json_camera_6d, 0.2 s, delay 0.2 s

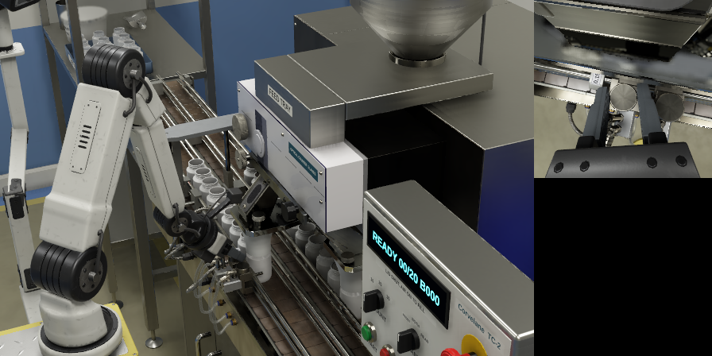R -66 147 1764, 57 40 72, 63 35 -69, 27. Camera 1045, -4 -88 -48
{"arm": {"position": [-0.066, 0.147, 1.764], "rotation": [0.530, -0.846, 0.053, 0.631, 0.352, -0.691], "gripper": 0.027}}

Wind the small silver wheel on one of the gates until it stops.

{"arm": {"position": [-0.065, 0.147, 1.765], "rotation": [0.465, -0.877, 0.118, 0.730, 0.304, -0.612], "gripper": 0.000}}
